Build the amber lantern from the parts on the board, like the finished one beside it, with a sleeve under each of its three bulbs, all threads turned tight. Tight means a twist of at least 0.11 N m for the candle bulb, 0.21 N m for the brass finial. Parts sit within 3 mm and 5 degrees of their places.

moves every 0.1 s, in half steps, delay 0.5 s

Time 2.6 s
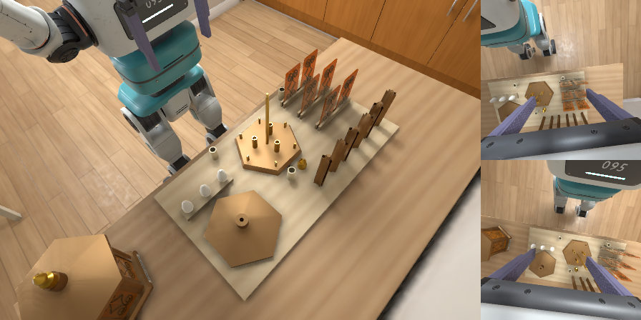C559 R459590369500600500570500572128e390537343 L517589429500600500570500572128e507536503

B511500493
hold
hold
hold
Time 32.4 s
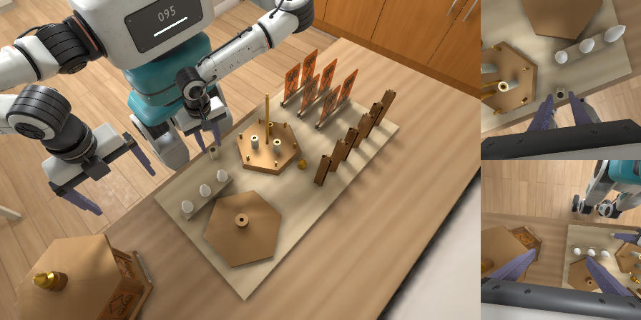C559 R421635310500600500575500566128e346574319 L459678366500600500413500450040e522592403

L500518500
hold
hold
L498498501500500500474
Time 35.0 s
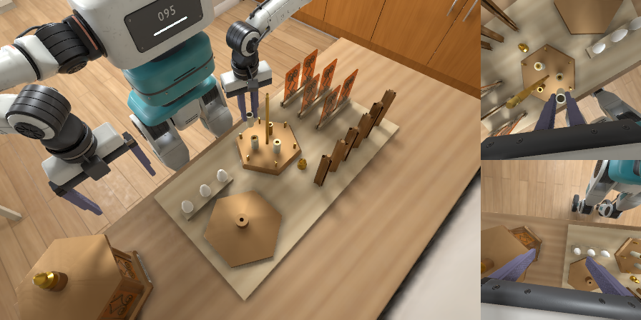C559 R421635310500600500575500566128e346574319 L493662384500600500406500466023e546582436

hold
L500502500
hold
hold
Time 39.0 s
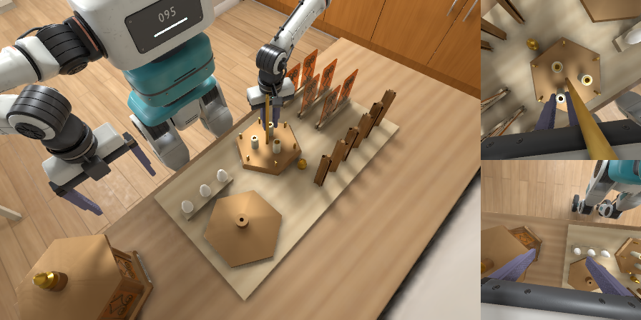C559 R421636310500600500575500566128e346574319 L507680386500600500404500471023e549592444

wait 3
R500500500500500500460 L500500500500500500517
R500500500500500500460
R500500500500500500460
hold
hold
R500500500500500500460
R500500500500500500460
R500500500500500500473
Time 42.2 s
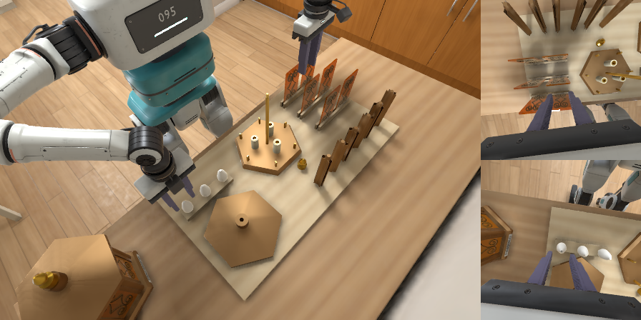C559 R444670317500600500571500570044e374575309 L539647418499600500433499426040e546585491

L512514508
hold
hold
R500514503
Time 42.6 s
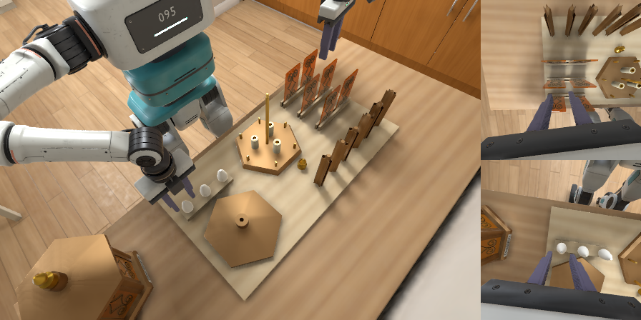C559 R444670317500600500571500570044e374576309 L556645429499600500438499421040e542589501

R498530504
R498548504501500502500e506532492
R500556503e508542491
R500546500
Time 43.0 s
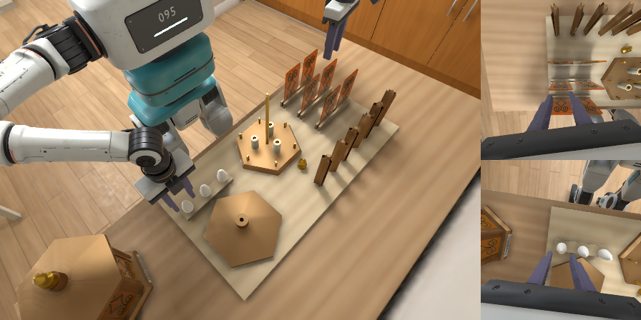C559 R444670316500600500571500570044e374576309 L558647431499600500438500421040e541590503

R500528500 L500502500
R500514500
hold
hold
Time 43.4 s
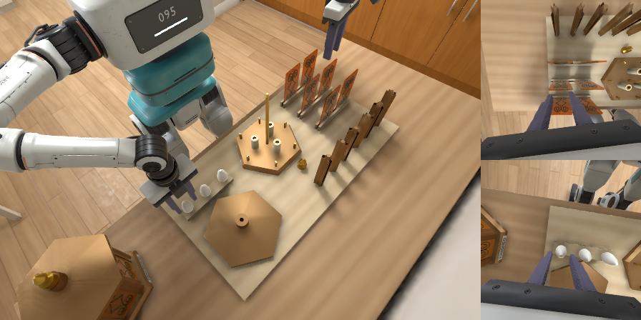C559 R444678317499600500571500570044e376580308 L558647431500600500438500421040e541590503

hold
R500500500500500500483
hold
hold
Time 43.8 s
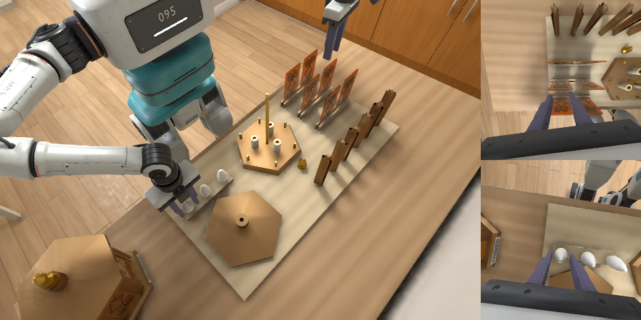C559 R444684317499600500571500570044e377584307 L558647431500600500438500421040e541590503

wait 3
R500490500500500500496
R500472500
R506446500500498500500
R515422505500496500500
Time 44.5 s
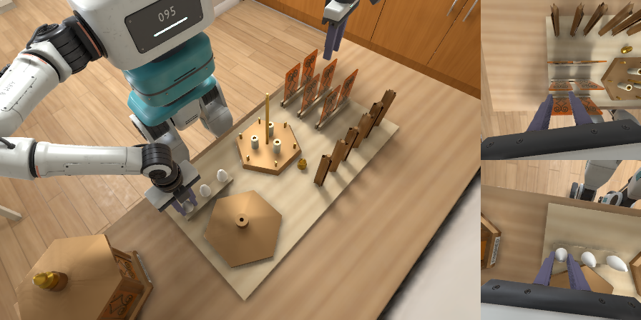C559 R444684317500600500571500570031e377584307 L558647431500600500438500421040e541590503

R535414512500492500500
R557424519500486500500e548458506
R573438526501480502500
R584452533500478500500
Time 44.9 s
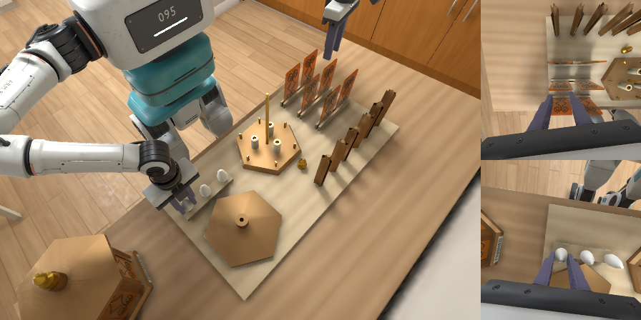C559 R444679317500600500571500570031e376583307 L558647431500600500438500421040e541590503

R590466539500476500500
R589474544500474500500
R589482550500474497500e588490522 L500500500
R586488553500474497500e587494527
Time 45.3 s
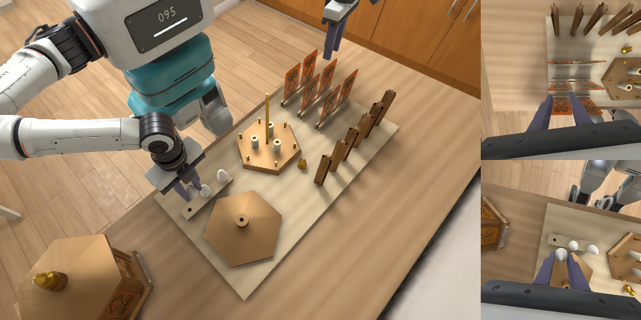C559 R454662320500600500565500576031e380575309 L558647431500600500438500421040e541590503

R586492555500474497500e586500531
R582498561500474500500
R579502566500474500500
R576506569500474497500
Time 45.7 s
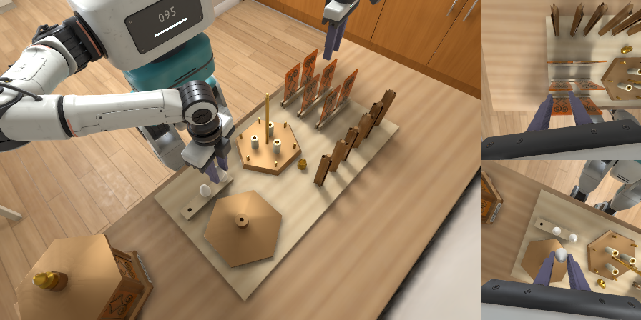C559 R473654330499600500549500587031e400571312 L558647431500600500438500421040e541590503

R573512572500474497500
R570518574500474497500
R562524571500478497500
R548530559499482498500e552520550
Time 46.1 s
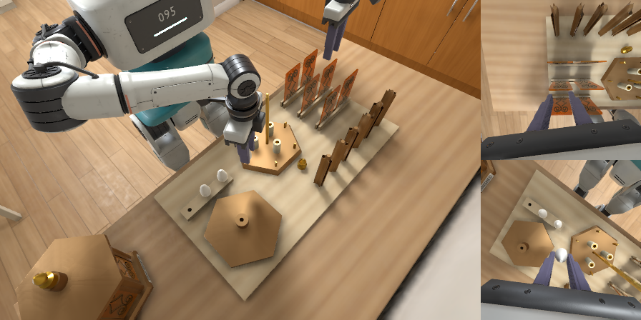C559 R492653343499600500530500595031e420571319 L558647431500600500438500421040e541590503

R533530540500486500500e533514538
R514528519e517518517
R504520505e504514502
R500508500500500497500
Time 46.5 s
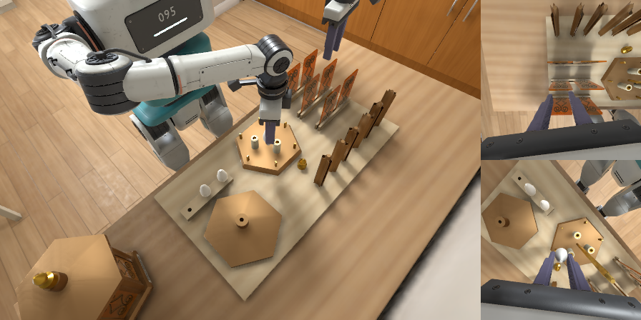C559 R508656360499600500511500599031e437576331 L558647431500600500438500421040e541590503

hold
hold
hold
hold
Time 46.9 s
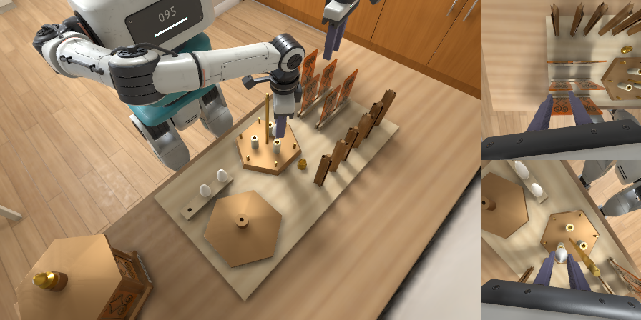C559 R513663367499600500503500600031e446580339 L558647431500600500438500421040e541590503

R500502500
R500506500
R500510500
R500512500
R500512500
R500510500
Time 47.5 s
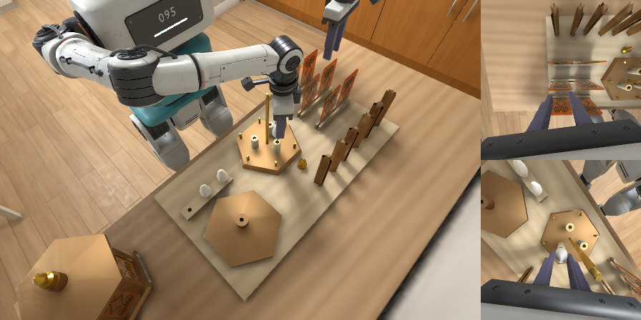C559 R513663367500600500503500600031e445581339 L558647431500600500438500421040e541590503

R500510500
R500510500
R500508500
hold
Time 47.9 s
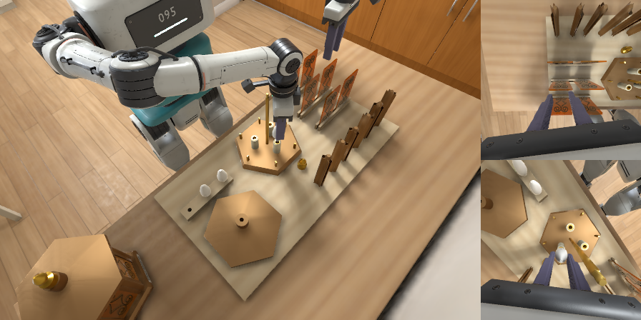C559 R513665367500600500503500600031e445582339 L558647431500600500438500421040e541590503

hold
R499502498500546500500
R499502496501592502500
R499502496501608502500
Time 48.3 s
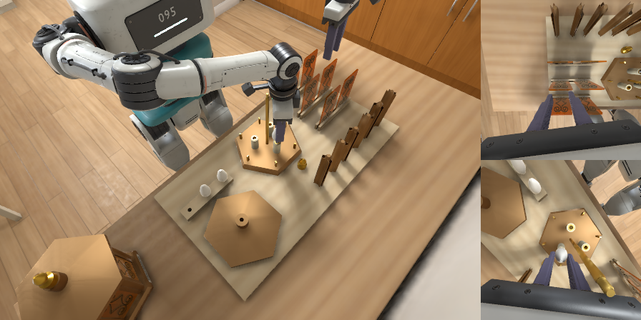C559 R513667367500600500503500600031e446583339 L558647431500600500438500421040e541590503

R497502497500608500500e498480504
R496502498500608500500
R496502498500610500500
R494502500500610500500
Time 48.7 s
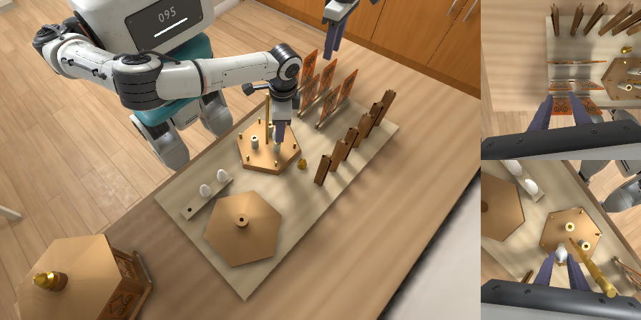C559 R513668367500600500517500599031e446583339 L558647431500600500438500421040e541590503

R496502501500600500500
R497502500500562500500
hold
hold
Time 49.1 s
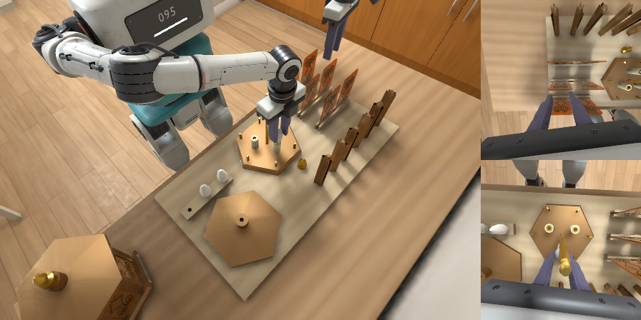C559 R513668366500600500584500554031e446580339 L558647431500600500438500421040e541590503

R500502500500500500500
hold
R500502500500498500510
hold
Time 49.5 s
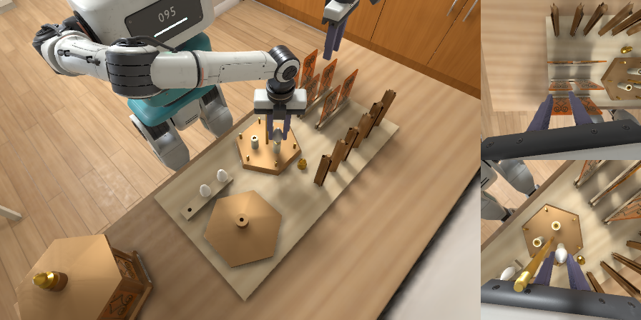C559 R512668366500600500599500489031e445577340 L558647431500600500438500421040e541590503

R500502500500496500500
R501502502500490500500
R503498500500476500500
R503498500500440500500
R504500499500406500500e502510499
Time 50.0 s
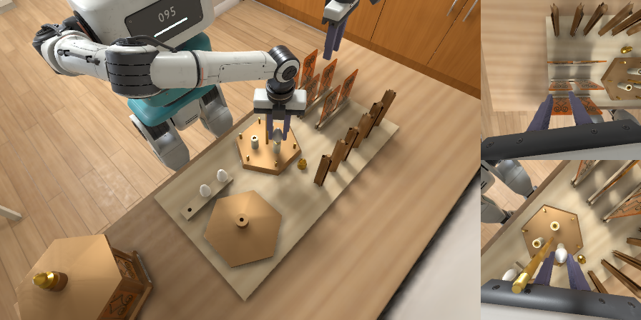C559 R512668366500600500599500487031e445577340 L558647431500600500438500421040e541590503

R506500500500390500500
R505500503500388500500
R503500503500388500500
R503500503500388500500
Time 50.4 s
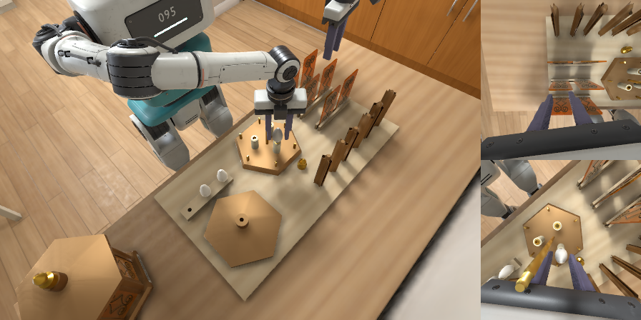C559 R512668366500600500600500503041e445578340 L558647431500600500438500421040e541590503

R501500504500388500500
R501500504500394500500e500504500
R501500504500434500500
R501500502
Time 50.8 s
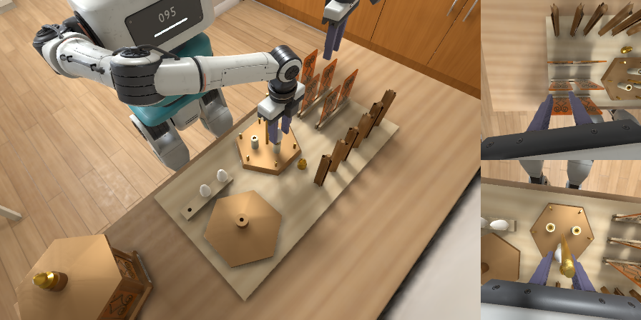C559 R513668367500600500566500575041e446581339 L558647431500600500438500421040e541590503

hold
hold
R500500500500500500487
R500500500500502500500
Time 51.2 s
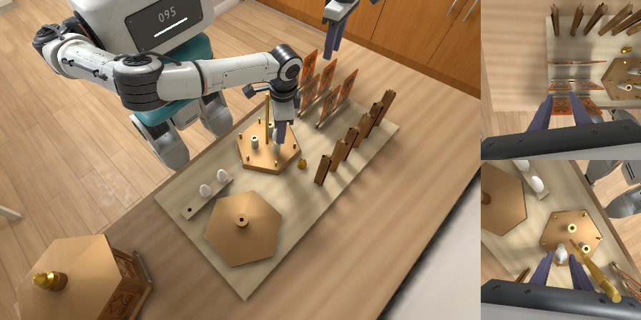C559 R513668367500600500492500600041e446584339 L558647431500600500438500421040e541590503

R500500500500510500500
R500500500500524500500
R500500497500560500500
R499500496500594500500
R497500497500610500500
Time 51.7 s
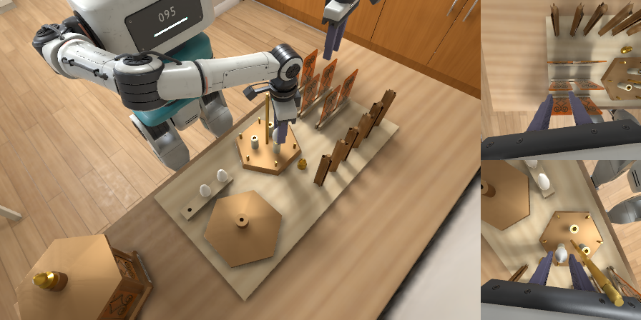C559 R513668368500600500489500599041e446584339 L558647431500600500438500421040e541590503

R497500497500612500496
R496500498500612500500
R496500498500612500500e500480506
R494500500500612500500
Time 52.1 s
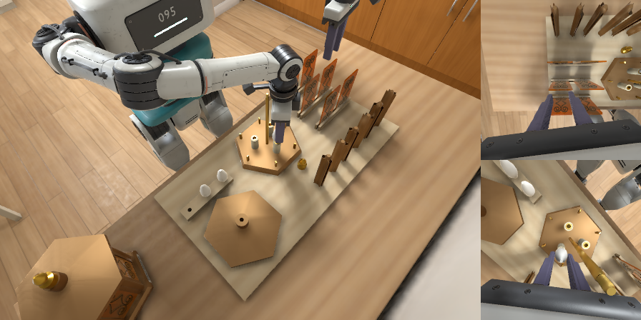C559 R513668367500600500522500597031e446583339 L558647431500600500438500421040e541590503

R496500501500606500500
R497500500500566500500
hold
hold
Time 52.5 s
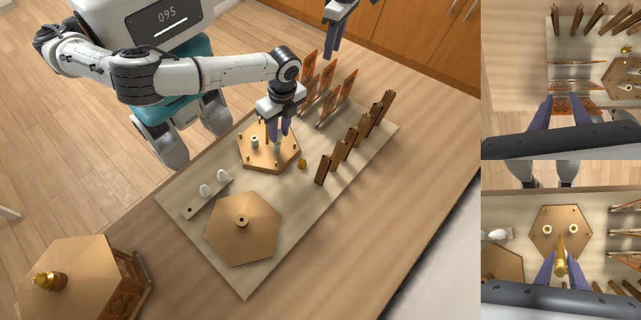C559 R513668366500600500588500547031e446581339 L558647431500600500438500421040e541590503

hold
R501500502500500500510
R501500502500498500509
R501500502500490500500
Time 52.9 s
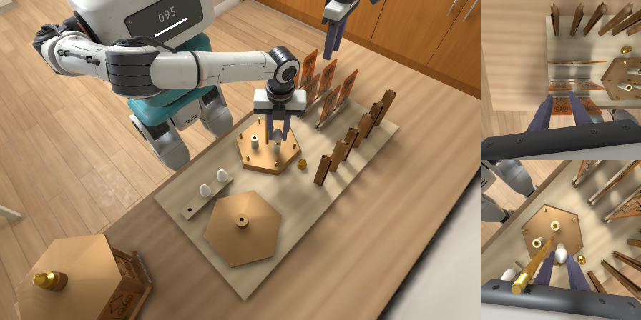C559 R512668366500600500599500487031e445577340 L558647431500600500438500421040e541590503

R501500502500476500500
R503500500500440500500
R504500499500406500500e503514497
R504500499500390500500
R504500502500388500500
R503502503500388500500
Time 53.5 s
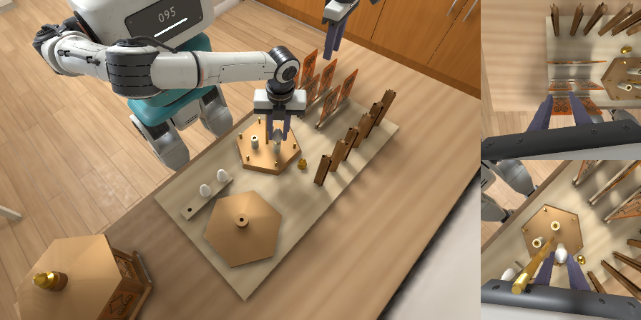C559 R512668366500600500600500491039e445577340 L558647431500600500438500421040e541590503

R503500503500388500500
R502500506500388500500e501506502
R501500504500396500500
R500500503500434500500
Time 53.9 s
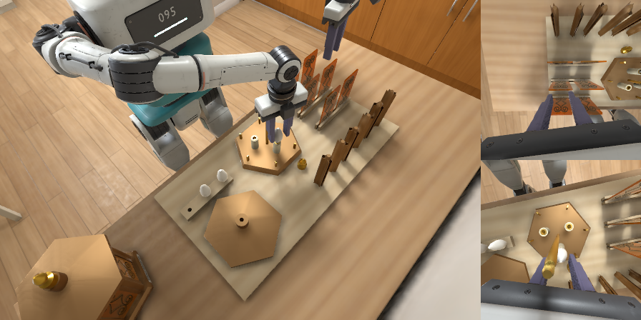C559 R513668366500600500586500551040e446580339 L558647431500600500438500421040e541590503

hold
hold
hold
R500500500499500498488
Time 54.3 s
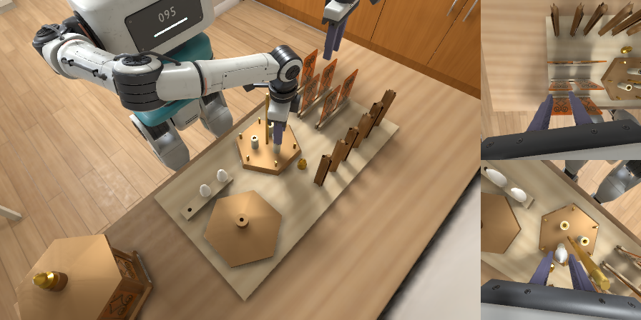C559 R513668367500600501517499598040e446583339 L558647431500600500438500421040e541590503

R500500500499502498500
R500500500500510500500
R500500500501524502500
R500500497500560500500
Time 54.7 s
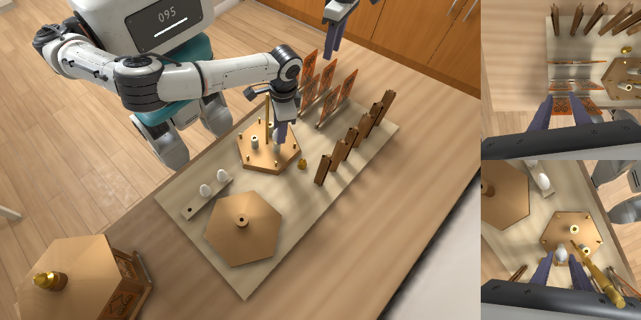C559 R513668368500600501488499599040e446584339 L558647431500600500438500421040e541590503

R499500496500596500500
R499500496500610500500
R497500497500612500496e498480504
R497500497500612500500
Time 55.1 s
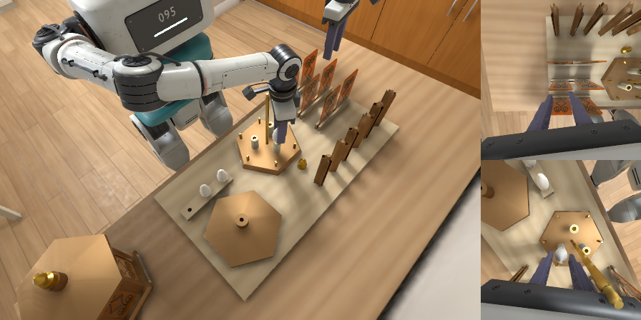C559 R513668367500600500492500600036e446584338 L558647431500600500438500421040e541590503

R496500498501612502500
R496500498500612500500
R494500500500604500500
R497500500500566500500
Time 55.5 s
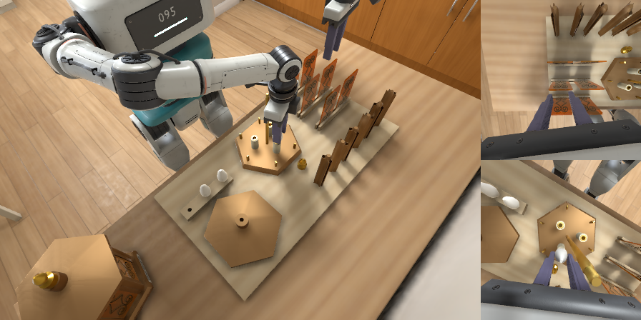C559 R513668367500600500552500585031e446582339 L558647431500600500438500421040e541590503

hold
hold
hold
R500500500500500500510
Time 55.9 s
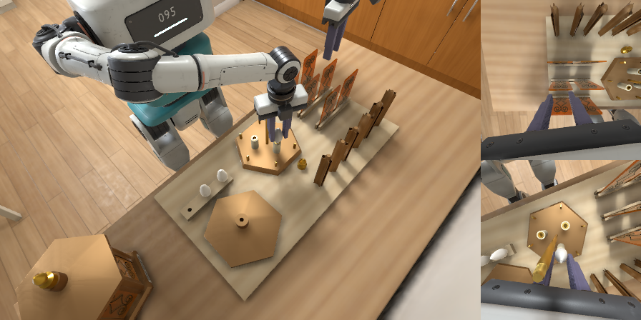C559 R512668366500600500599500516031e445579339 L558647431500600500438500421040e541590503

R500500500500498500500
R500500500500490500500
R500500500500476500500
R503500500500440500500e504506502
R506500500500404500500
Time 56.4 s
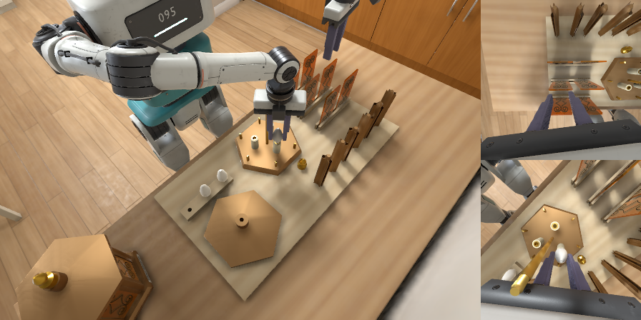C559 R512668366500600500599500487031e445578340 L558647431500600500438500421040e541590503

R505500503500390500500
R504500502500388500500
R503500503500388500500
R503500503500388500500
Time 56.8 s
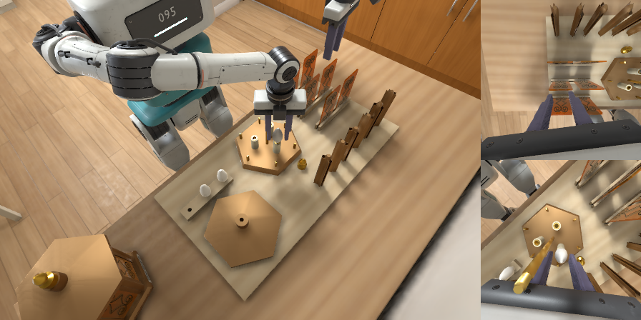C559 R512668366500600500600500496041e445578339 L558647431500600500438500421040e541590503

R502500506500388500500e501506502
R501502504500396500500
R500500503500436500500
R500500500500478500500
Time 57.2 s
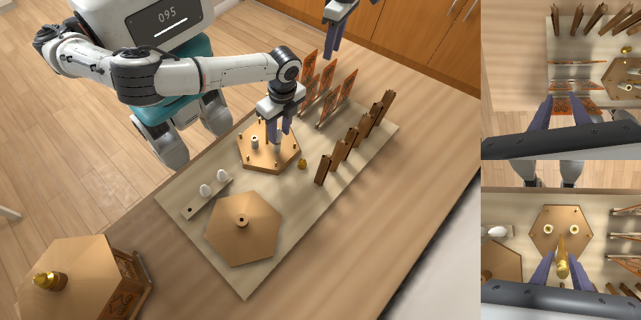C559 R513668366500600500573500568041e446582339 L558647431500600500438500421040e541590503

R500500500
hold
R500500500500502500487
hold
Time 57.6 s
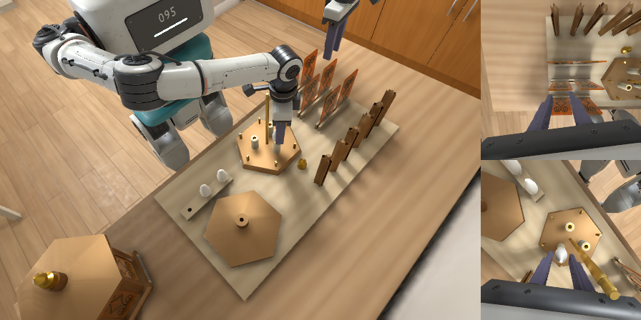C559 R513669367500600500498500600041e446584339 L558647431500600500438500421040e541590503

R500500500500502500500
R500500500500510500500
R500500500500524500500
R500500497500560500500
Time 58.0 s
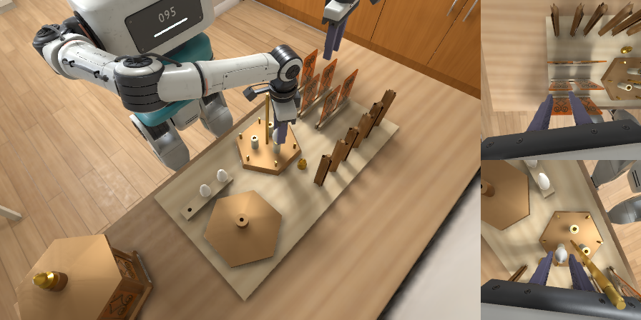C559 R513669368500600501488499599041e446584339 L558647431500600500438500421040e541590503

R499500496500594500496
R499500496498608501500
R497500497498612501500e500482506
R497500497500614500500
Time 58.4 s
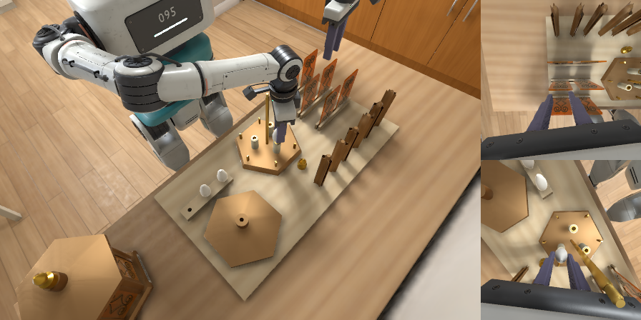C559 R513669367500600501494499600031e446584339 L558647431500600500438500421040e541590503

R496500498498612501500
R496500498498612501500
R494500500500604500500e501478507
R497500500500564500500
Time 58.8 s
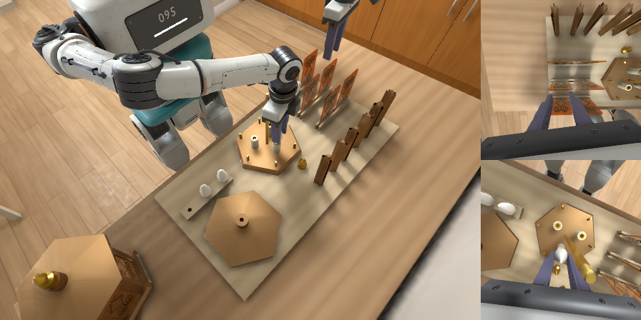C559 R513669367500600501561500580031e446583339 L558647431500600500438500421040e541590503

R498500501498522501500
R500500500
hold
R500500500500500500510
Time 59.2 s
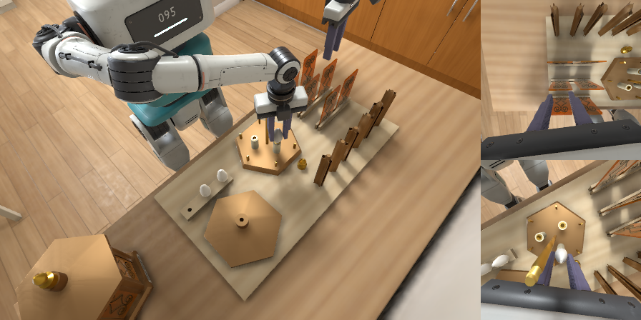C559 R512669366500600500600500506031e445579339 L558647431500600500438500421040e541590503

hold
R500500500501498502500
R500500500501490502500
R500500500500476500500
R503500500500440500500
R504500502500406500500
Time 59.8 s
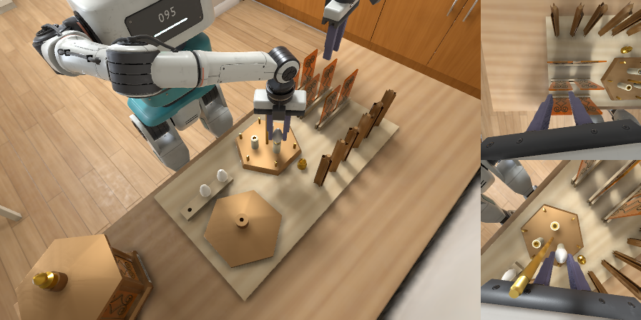C559 R512669366500600500599500487031e445577340 L558647431500600500438500421040e541590503

R506500500500392500500
R504500502500388500500
R504500505500386500500
R504500505500386500500e500508500
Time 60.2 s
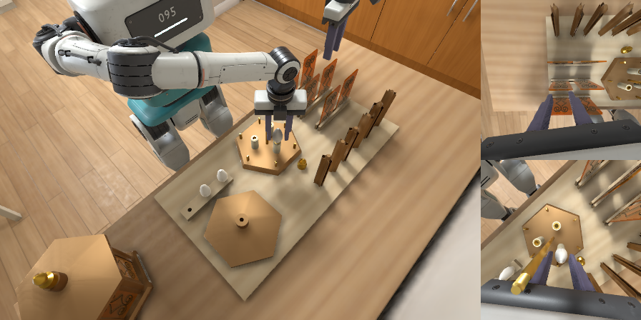C559 R512669366500600500600500496041e446578340 L558647431500600500438500421040e541590503

R501500504500388500500
R501500504500396500500
R500500503500436500500
R500500500500478500500
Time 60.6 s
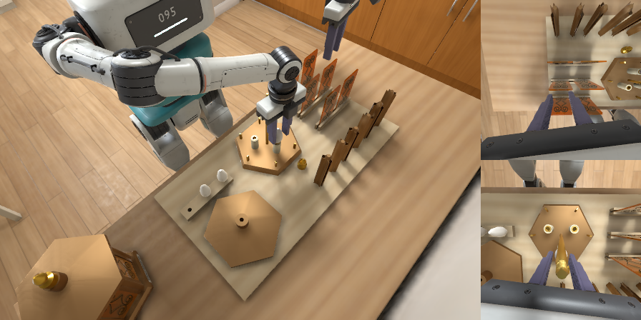C559 R513669366500600500573500568041e446582339 L558647431500600500438500421040e541590503

hold
hold
R500500500500502500487
R500500500500504500500
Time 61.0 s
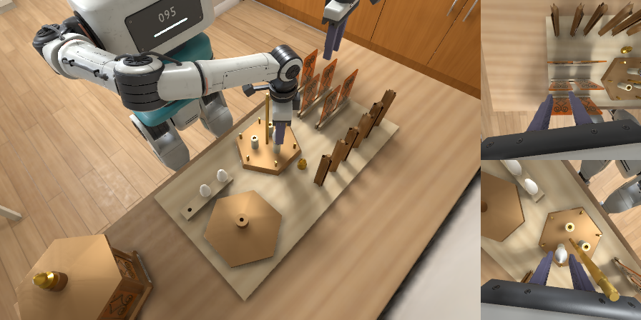C559 R513669368500600500498500600041e446584339 L558647431500600500438500421040e541590503

R500500500500510500500
R500500500500524500500
R500500497500560500500
R499500496500594500496
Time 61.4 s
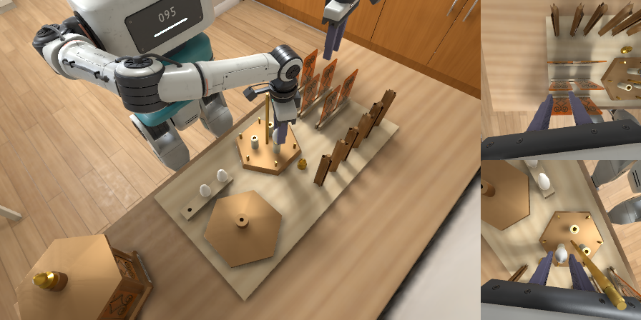C559 R513669367500600500488500599041e446585339 L558647431500600500438500421040e541590503

R499500496500610500500e500484503
R497500497500612500500
R497500497498612501500
R496500498500612500500
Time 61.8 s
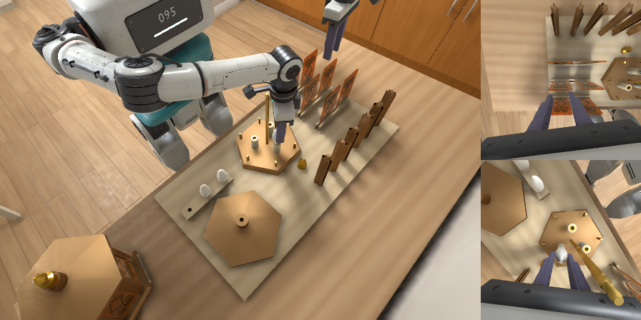C559 R513669367500600500504500600031e446585339 L558647431500600500438500421040e541590503

R496500498500612500500e500478506
R494500500498604501500
R497500500498564501500
R500500500500522500500
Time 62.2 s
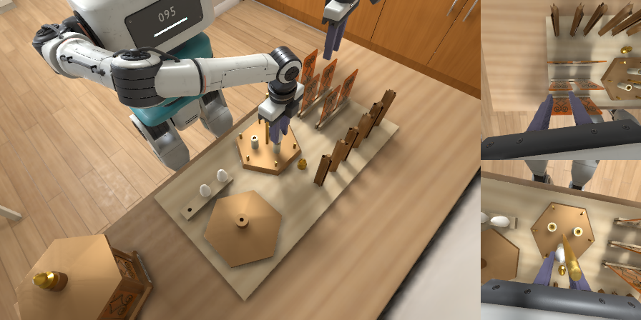C559 R513669366500600500576500565031e446582339 L558647431500600500438500421040e541590503

R500500500500504500500
hold
R500500500500500500510
R500500500500500500509
